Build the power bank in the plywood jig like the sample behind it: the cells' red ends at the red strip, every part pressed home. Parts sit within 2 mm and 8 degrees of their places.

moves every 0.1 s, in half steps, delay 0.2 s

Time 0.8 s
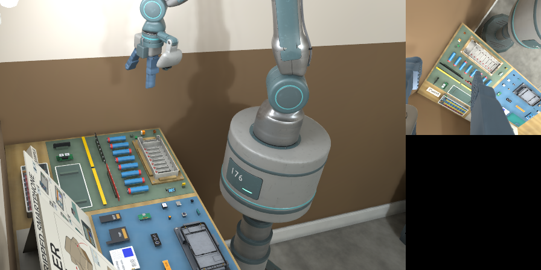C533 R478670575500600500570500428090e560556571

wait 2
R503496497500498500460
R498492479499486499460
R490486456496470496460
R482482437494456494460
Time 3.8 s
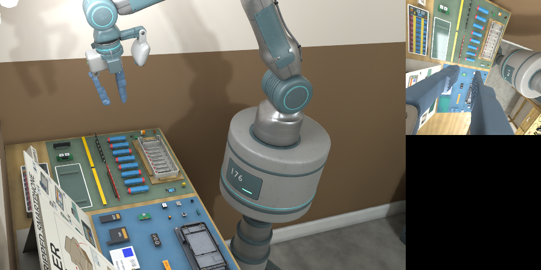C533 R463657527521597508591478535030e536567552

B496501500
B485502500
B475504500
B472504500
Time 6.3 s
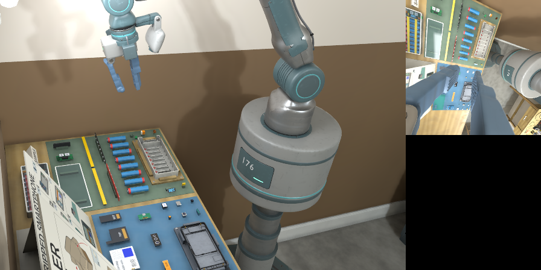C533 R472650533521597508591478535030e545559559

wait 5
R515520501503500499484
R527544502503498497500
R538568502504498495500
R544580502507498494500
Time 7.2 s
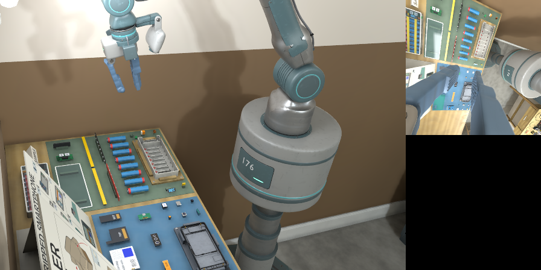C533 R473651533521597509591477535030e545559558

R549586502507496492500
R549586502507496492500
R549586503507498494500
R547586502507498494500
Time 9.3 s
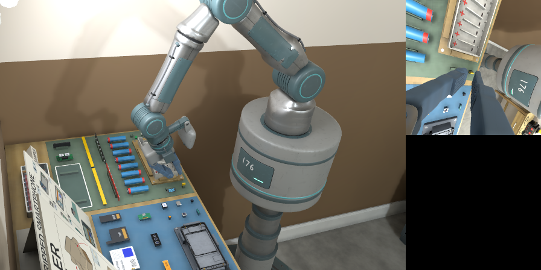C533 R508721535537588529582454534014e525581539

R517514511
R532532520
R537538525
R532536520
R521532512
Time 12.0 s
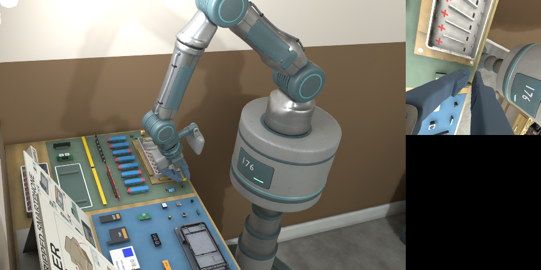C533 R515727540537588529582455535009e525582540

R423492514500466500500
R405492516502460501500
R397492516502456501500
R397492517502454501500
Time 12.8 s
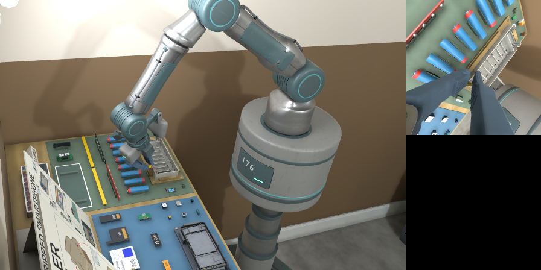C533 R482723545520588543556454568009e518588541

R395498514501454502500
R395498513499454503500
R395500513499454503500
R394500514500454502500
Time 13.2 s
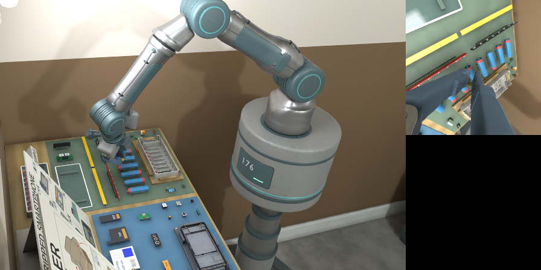C533 R458723548506588547531454583009e513594543

R395504513500454502500
R395504512500454502500
R394504513500454502500
R398504511500456502500
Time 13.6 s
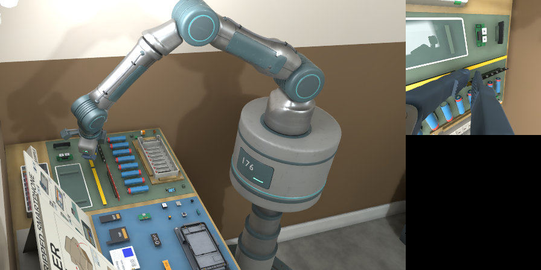C533 R432724551489588545498454589009e507604546

R417504510499462504500
R436502505499470504500
R456500504499480502500
R471502503499486502500
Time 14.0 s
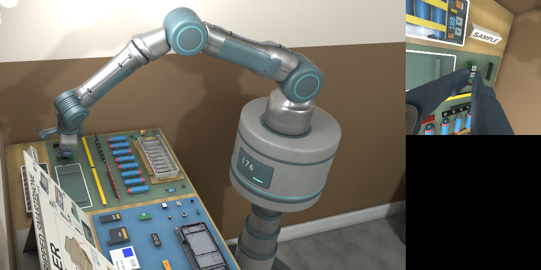C533 R414725554477588541475454585009e503611549

R487518501
R498532499
R503526499
R503510499
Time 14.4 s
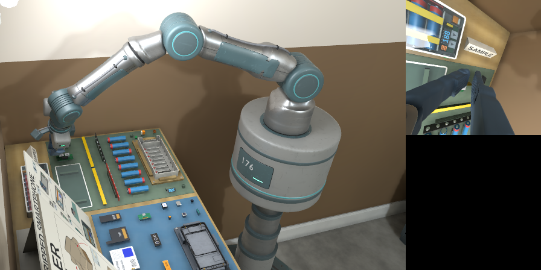C533 R407727555472588538466454582009e501615551

R504502500
R504502500
R503502499
hold
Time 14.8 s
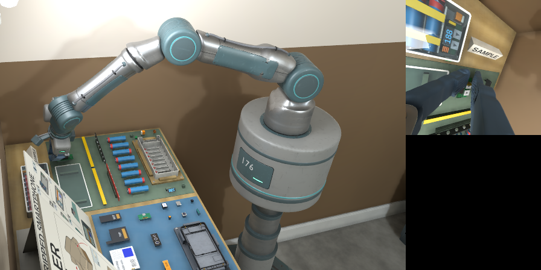C533 R406731554472588537466454582009e500618551

R502498501
R504498502
hold
hold
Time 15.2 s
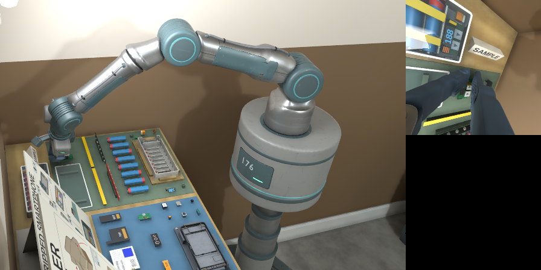C533 R406732554472588537466454582009e500619551

R503496499
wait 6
R503498499503502504500
R502500496506502505500
hold
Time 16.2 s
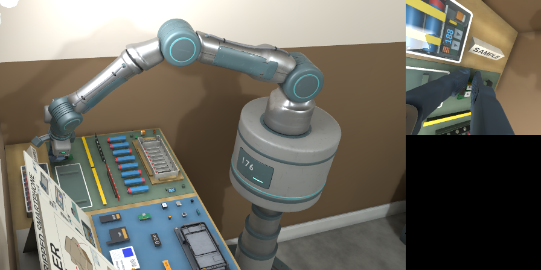C533 R406732554472588538466454582009e500619550

hold
hold
R504500502
R504502502
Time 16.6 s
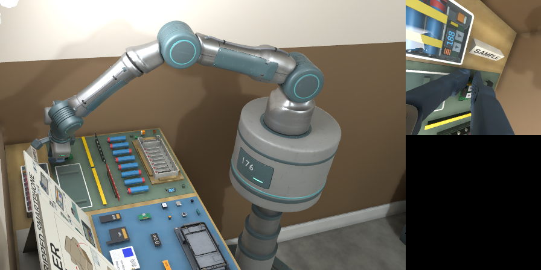C533 R406733554470587540468451581009e500620549

hold
hold
hold
hold
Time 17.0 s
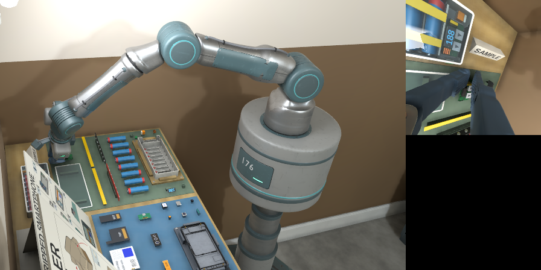C533 R406733554470587540468451581009e500620549

R504498500502500501503
hold
R503494499
R502488501
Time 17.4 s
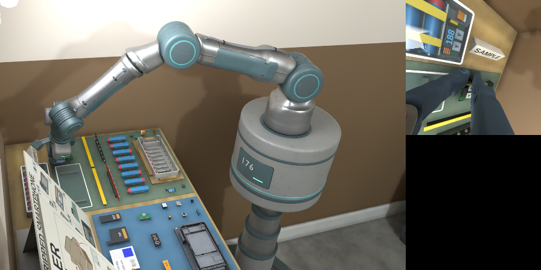C533 R406734554470586541468451581012e500620549

R502478501
R504470500
R504464500
R503462499
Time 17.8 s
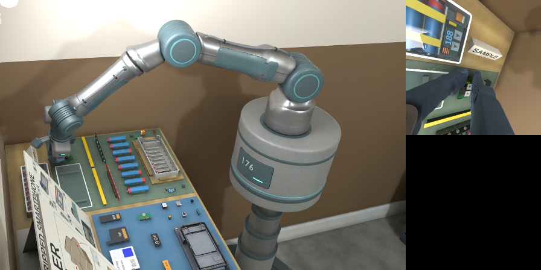C533 R406730554470586541468451581012e500618549

R514468507500500500503
R537480520500502500503
R563488536503502499503
R583490545503502497495
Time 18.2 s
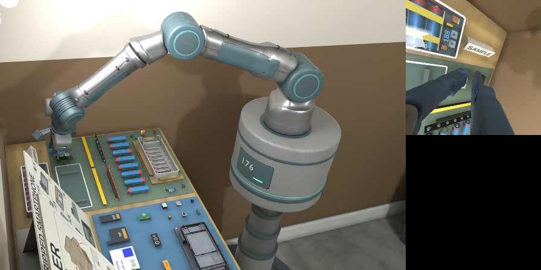C533 R410724556470586541468451581015e503611550

R594488550503502497500
R595490552503502497500
R595492552503502497500
R597494553503502497500
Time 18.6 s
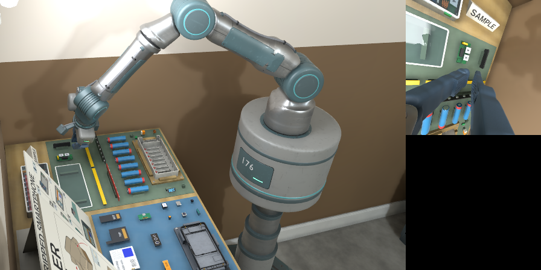C533 R428723566472586543468449580010e508596554

R597494553504502495500
R594496554504502495500
R594498553505502498500
R594498553505502498500
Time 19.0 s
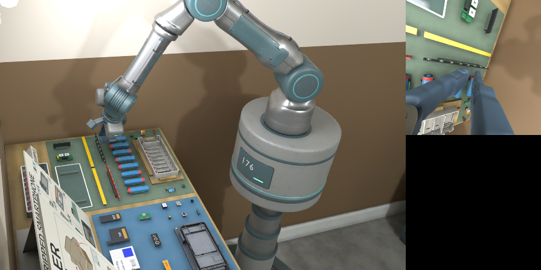C533 R446722576474585545468448579010e513588558

R595500551504504495500
R595502553504504495500
R595504552503502497500
R595506552505502498500
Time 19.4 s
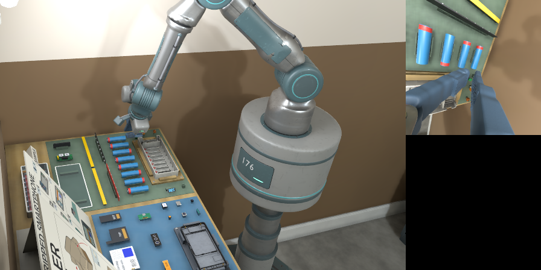C533 R468723589476584548468446578010e519580564

R586506548
R569504538503502497500
R551502528
R536500517
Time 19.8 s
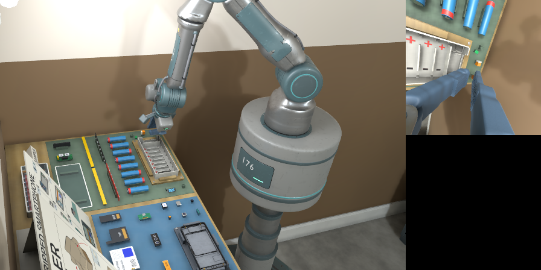C533 R484724598477583550468445577010e520577568

R523500512
R511502505
hold
hold
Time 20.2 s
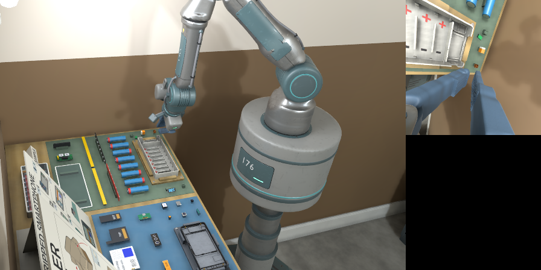C533 R491725602478583551468445577010e520577570

hold
hold
R502498501
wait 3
R495506524500496500500
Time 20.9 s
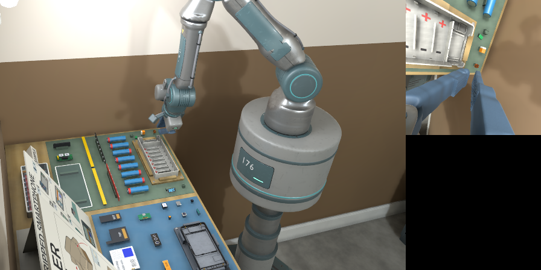C533 R490725602478583551468445577010e520577570

R485514548500492500500
R482522551500492500500
R486524535502494501500
R494526517502496501500
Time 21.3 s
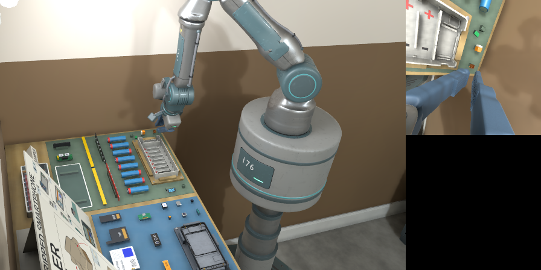C533 R488728609477583550465445576010e517580577

R500526504
R502520501
R503512499
hold
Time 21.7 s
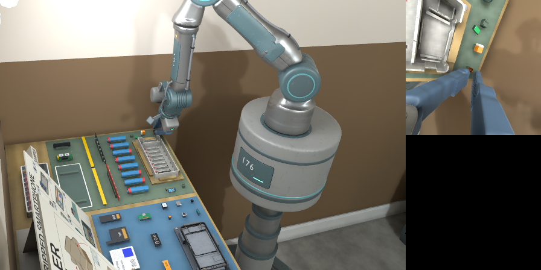C533 R486734612476583550463444574009e513586579

R503504499
hold
hold
R502502501500500500503
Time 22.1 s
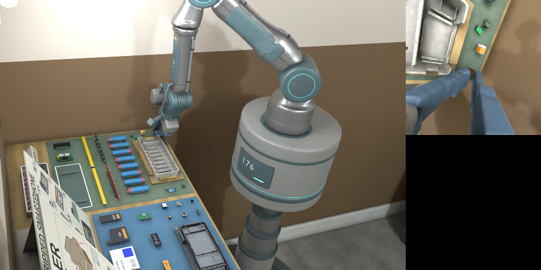C533 R487734611475583550464444574008e512586579

R504500502500500500503
R504500502500500500503
R501502503500502500497
hold
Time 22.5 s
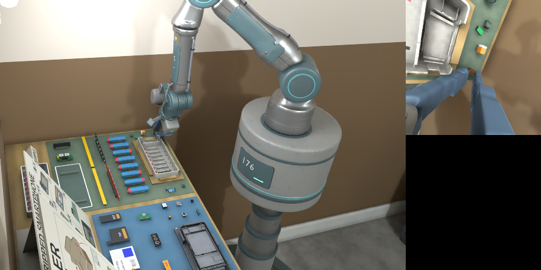C533 R487734611475583550463444574012e512586579

hold
hold
hold
hold
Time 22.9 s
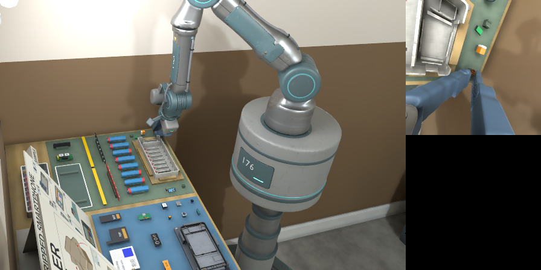C533 R486735611476583550464444575007e512586579

R504494500
R504490500
R502476501
R502464501
R503456499
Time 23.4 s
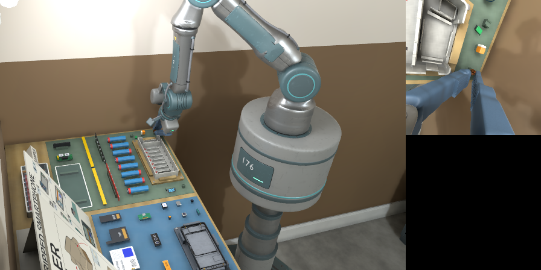C533 R487734611476583550464444575007e513586579

R502458496
R484472483
R462486468
R441490452
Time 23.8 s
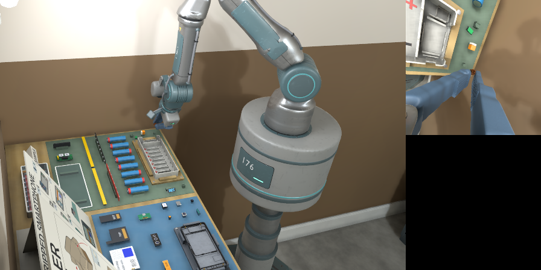C533 R486725611476583550464444575007e519578577

R428490443500502500500
R424490437
R422490436500502500500
R423492438
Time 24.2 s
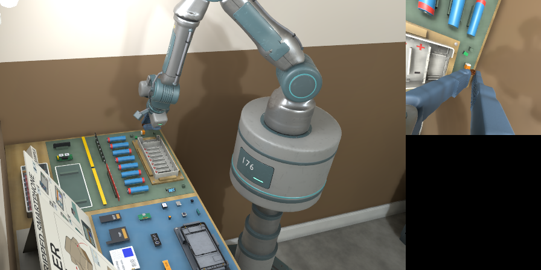C533 R474724602476583550464444575007e518579571

R424496436500502500500
R424496436499502502500
R423498437499502502500
R422500439499502502500
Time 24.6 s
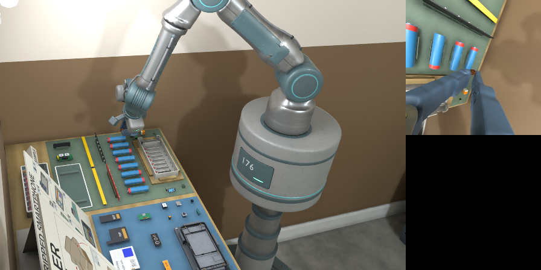C533 R457723588478583551465444575007e515584562

R421502437499502502500
R422504438
R426504438499502502500
R439504448
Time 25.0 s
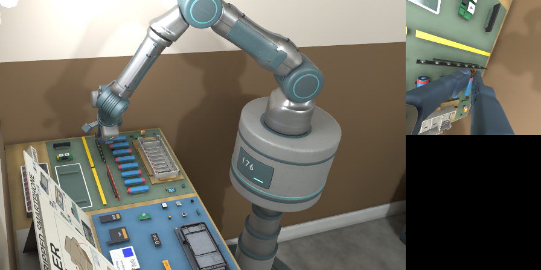C533 R439724574478583551467444576007e510594555

R453502461
R469500476
R479500483
R491504490
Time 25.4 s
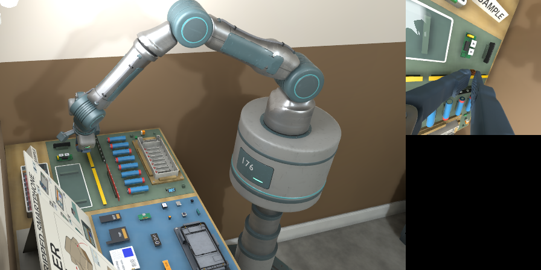C533 R426725563479583552468444577007e505605549

R499508497
R504514502500500500500
R504516502
R503514499
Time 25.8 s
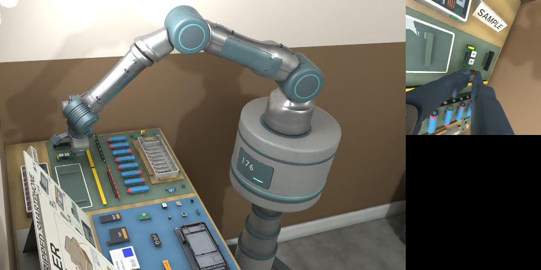C533 R422727560479583551468444577007e504609548

R503510499
R502506501
R502504501
R502502501
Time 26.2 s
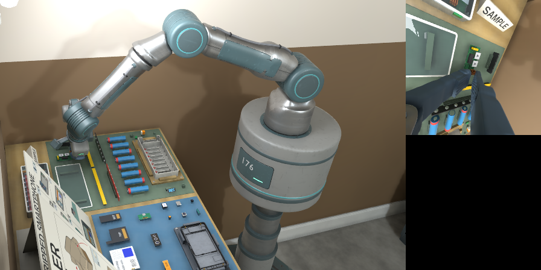C533 R422730560479583552468444577007e503611548

R503500499
R504500500
R504502500
R504504502
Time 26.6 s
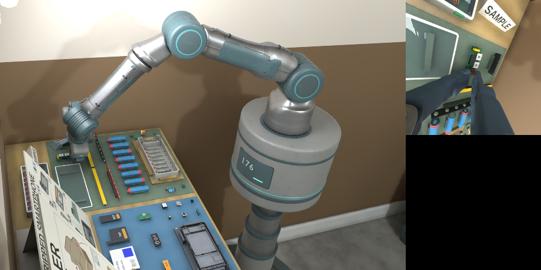C533 R422732560479583551468444577007e503612548

R502502501
hold
R503498499
hold
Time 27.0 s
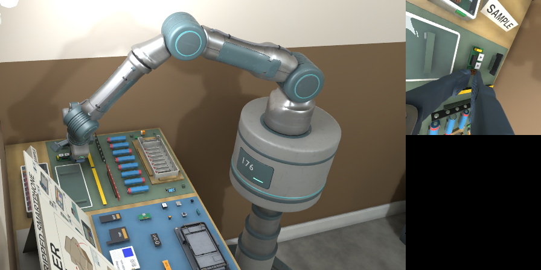C533 R422733560479583551468444577007e502613548

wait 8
R503500499497502501500
R503502499495502502500
R503500499497502501500
hold
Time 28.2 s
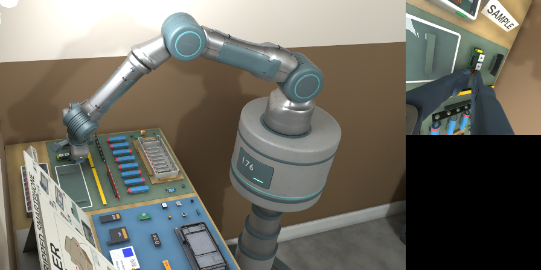C533 R422733560479584551469445578007e502613548

R503498499
R503500499
R502500501
R504500500
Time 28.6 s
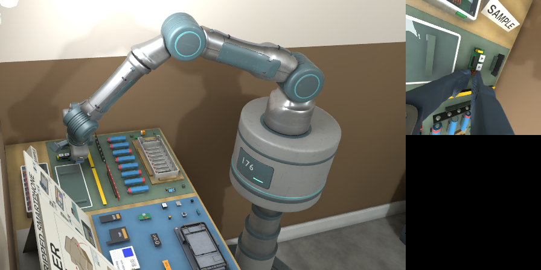C533 R422734560479584550469446578007e502613548

R504500500
hold
hold
R502498501500500500503
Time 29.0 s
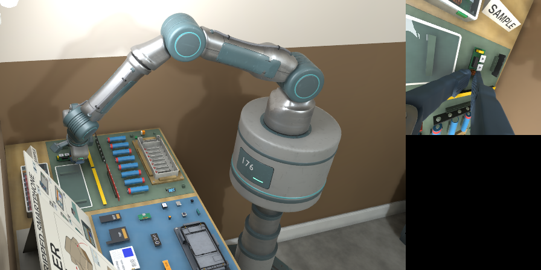C533 R422734560479584550469446578007e502614548

hold
R502496501
R504492501
R504478501
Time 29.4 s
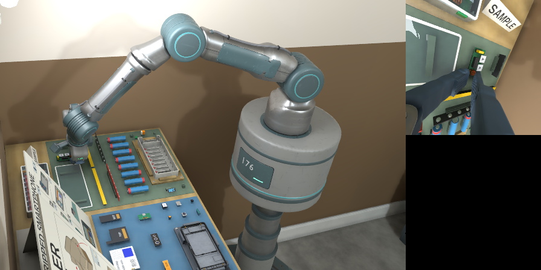C533 R422734560479584550469446578010e502614548

R504456501
R502442501
R502440501
R501454498497510501523
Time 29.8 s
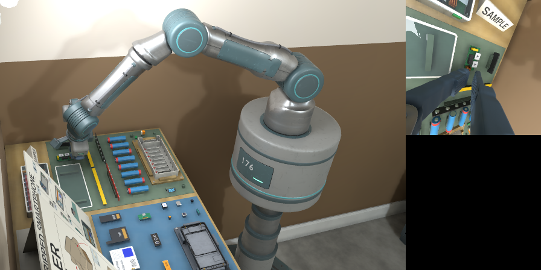C533 R422727560479584550469446578010e504608549

R497476497492526503500
R493492495486544508500
R489498495482560511500
R489496496483568515500
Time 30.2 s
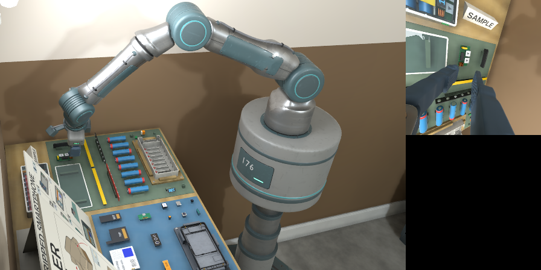C533 R421721560484586549481448583033e505606549

R488496495483570519500
R487496491485570521500
R484494491488570523500
R485496493492570524500
